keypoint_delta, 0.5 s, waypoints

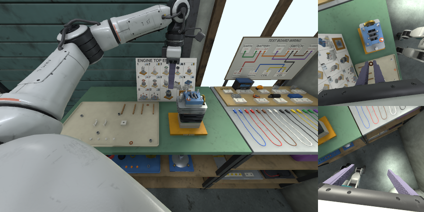R 438 207 25, 0 100 0, 83 0 -56, 128. L 56 258 438, 0 100 -1, -13 -1 -99, 17. Base. Head 34 42. Camera 506, 0 67 74, 100 0 0

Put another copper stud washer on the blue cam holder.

R500500500500500500500500500 L575502491501499520498499486 B500500500
